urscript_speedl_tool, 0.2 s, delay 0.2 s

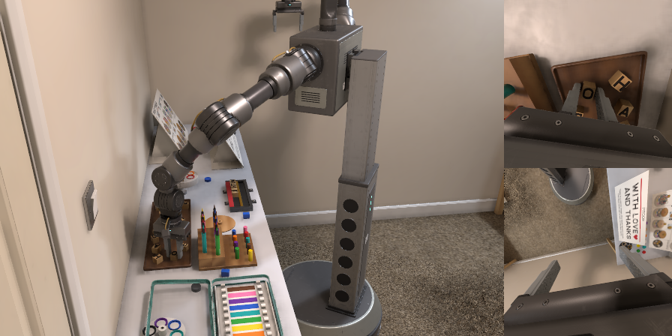R 163 317 2191, 0 100 0, -99 0 -12, 110. L -265 901 1261, 0 100 0, -97 0 26, 29. Base. Camera 1706, 0 42 91, 100 1 0

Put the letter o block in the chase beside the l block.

speedl(in_tool([0.000, 0.000, 0.000, 0.00, 0.00, 0.00]), a=5) # right
rq_move(0) # right
speedl(in_tool([-0.001, -0.004, 0.002, 0.00, 0.00, 0.00]), a=5) # left
rq_move(255) # left
set_base([0.000, 0.000, 0.00])
